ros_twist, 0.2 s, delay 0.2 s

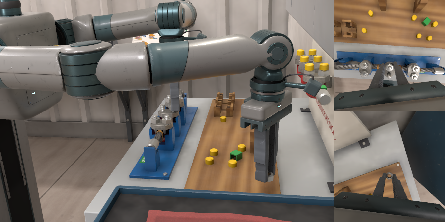R 808 -270 53, 0 0 -100, -43 -90 0, 23. L 540 29 96, 0 0 -100, 26 -96 0, 32. Camera 818 -1006 447, -27 91 -33, 96 26 -6

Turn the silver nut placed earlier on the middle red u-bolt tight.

right_twist: {linear: {x: 0.000, y: 0.000, z: 0.000}, angular: {x: 0.00, y: 0.00, z: 0.00}}
right_gripper: {position: 0.001}
left_twist: {linear: {x: -0.006, y: 0.008, z: 0.000}, angular: {x: 0.01, y: 0.03, z: 1.08}}
left_gripper: {position: 0.032}
